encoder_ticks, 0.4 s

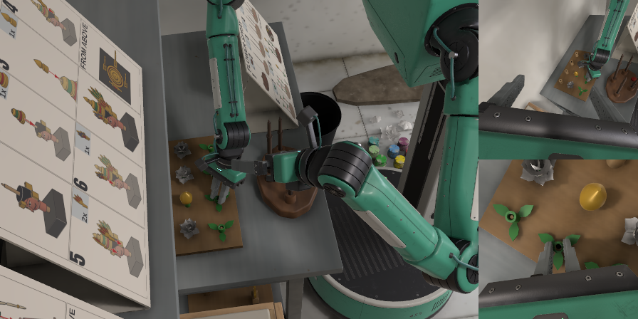R joints 73 8 -125 78 52 -39 -115, 584 32 35, 31 20 -93, 55 -84 0, 17. L joints 26 45 10 121 -91 90 -49, 533 309 522, 48 -69 -55, -87 -25 -43, 110. Torso joints 782. Camera 728 1007 1467, -13 -60 -79, -96 27 -5
2880,2138,626,2940,2641,1605,741,17,2348,2560,2157,3428,1012,3067,1492,110,782

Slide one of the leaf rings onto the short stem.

2954,2163,664,3052,2660,1520,800,0,2348,2560,2158,3428,1012,3067,1492,110,783
